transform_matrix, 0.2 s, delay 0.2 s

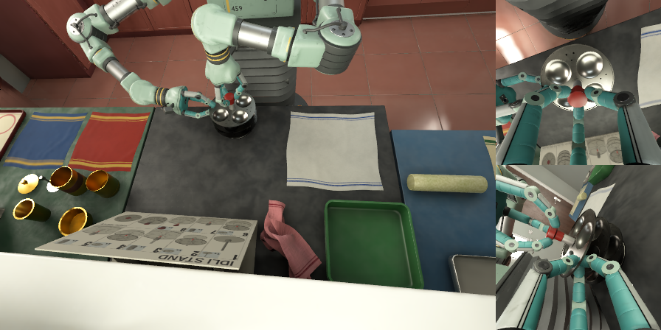R 375 -123 93, 9 98 -18, -2 -18 -98, 0, tips 0 -8 145, 5 4 145, -4 4 146. L 384 -52 150, 0 0 -100, -21 98 0, 24, tips 0 19 145, 18 -11 146, -18 -9 146. Base. Camera 905 123 751, -43 -14 -89, -9 99 -12
right matrix: 0.995 -0.024 0.093 0.375 -0.095 -0.177 0.980 -0.123 -0.007 -0.984 -0.178 0.093; gripper: 0.000; thumb: 0.000 -0.008 0.145; index: 0.005 0.004 0.145; middle: -0.004 0.004 0.146
left matrix: -0.979 -0.205 0.003 0.384 -0.205 0.979 0.001 -0.052 -0.004 0.001 -1.000 0.150; gripper: 0.024; thumb: 0.000 0.019 0.145; index: 0.018 -0.011 0.146; middle: -0.018 -0.009 0.146
base: 0.000 0.000 0.000

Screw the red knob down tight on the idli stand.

right matrix: 0.995 -0.023 0.093 0.375 -0.095 -0.179 0.979 -0.123 -0.006 -0.984 -0.180 0.093; gripper: 0.046; thumb: 0.000 0.023 0.123; index: -0.030 -0.017 0.108; middle: 0.031 -0.018 0.107
left matrix: -0.648 0.762 0.010 0.384 0.762 0.648 0.000 -0.052 -0.007 0.007 -1.000 0.150; gripper: 0.010; thumb: 0.000 -0.009 0.128; index: -0.019 0.011 0.116; middle: 0.019 0.010 0.116
